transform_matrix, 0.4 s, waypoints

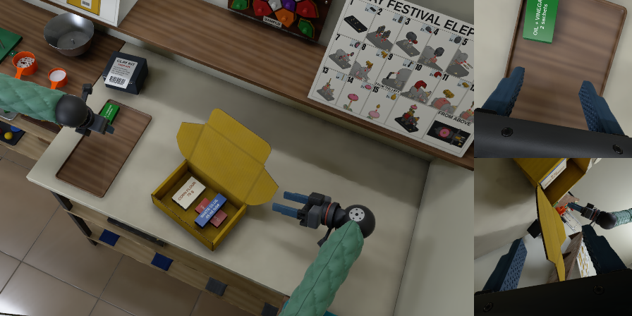R 834 -308 168, -20 91 -36, -86 2 52, 66. L 718 291 88, 36 10 -93, 28 -96 0, 65. Camera 350 -406 1281, 41 22 -89, 60 -80 8
right matrix: -0.479 -0.855 -0.198 0.834 -0.413 0.021 0.910 -0.308 -0.774 0.518 -0.364 0.168; gripper: 0.066
left matrix: 0.890 0.281 0.360 0.718 0.261 -0.960 0.102 0.291 0.374 0.003 -0.927 0.088; gripper: 0.065

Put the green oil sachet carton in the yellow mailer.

right matrix: -0.478 -0.856 -0.197 0.834 -0.414 0.022 0.910 -0.308 -0.775 0.516 -0.365 0.168
left matrix: 0.885 0.297 0.359 0.721 0.276 -0.955 0.110 0.323 0.375 0.002 -0.927 0.084
